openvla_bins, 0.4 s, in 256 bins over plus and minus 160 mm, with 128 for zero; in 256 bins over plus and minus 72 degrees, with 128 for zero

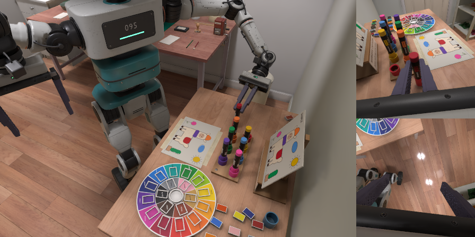R -367 3 615, 2 72 70, -81 42 -41, 128. L 262 -42 966, -51 85 -13, -80 -41 44, 19. Base. Camera 759, -2 -72 -70

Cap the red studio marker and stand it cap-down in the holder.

128 128 128 128 128 128 255 138 125 81 127 117 116 1 128 128 128
